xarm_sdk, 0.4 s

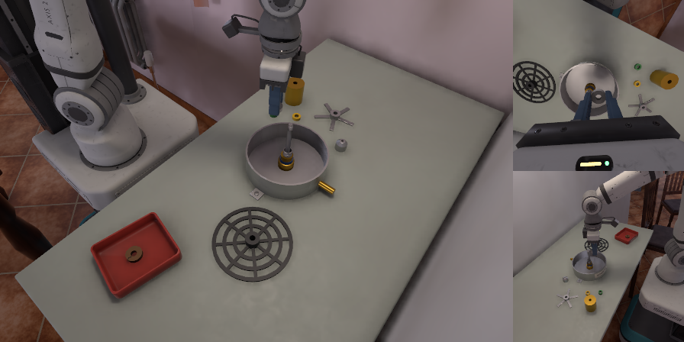R 402 218 152, 0 0 -100, -48 88 0, 25. Camera 719 -205 604, -40 47 -79, 75 66 1
arm.set_servo_cartesian([402.2, 218.3, 151.9, -179.9, 0.1, -151.3])
arm.set_gripper_position(195)

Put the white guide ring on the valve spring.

arm.set_servo_cartesian([447.8, 208.4, 156.4, -179.7, 0.1, -151.3])
arm.set_gripper_position(135)
